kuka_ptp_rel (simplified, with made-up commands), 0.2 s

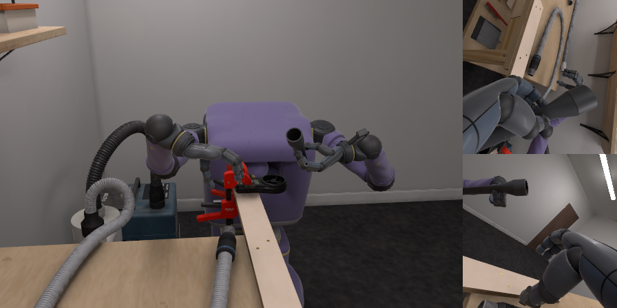R joints 106 20 -22 52 82 -89 -38, 717 -186 1080, 22 39 -90, 38 81 44, 65, tips 17 0 105, 26 80 107, 7 80 107. L joints 90 28 -38 91 112 -61 111, 602 37 1106, -29 -89 35, -53 45 72, 8, tips 16 -29 105, 26 -53 106, 7 -53 106. Torso joints 142. Camera 1590 -270 1491, -93 11 -36, 11 99 1

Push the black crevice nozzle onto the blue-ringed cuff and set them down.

R: PTP_REL {A1 -3.02, A2 0.65, A3 -1.04, A4 2.21, A5 -2.20, A6 2.96, A7 -7.04}
R: GRIP(64.4)
L: PTP_REL {A1 0.72, A2 1.57, A3 -2.54, A4 1.96, A5 -0.86, A6 -0.76, A7 8.47}
L: GRIP(0.0)
